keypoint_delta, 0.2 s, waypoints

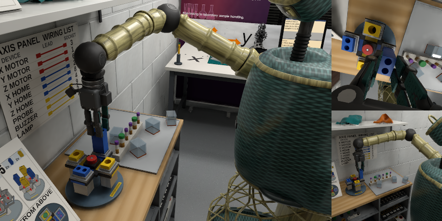R -201 449 699, 0 100 0, 29 0 96, 29. Camera 653, 2 48 88, 100 -3 0

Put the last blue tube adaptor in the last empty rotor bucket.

R500515500503500509497500490
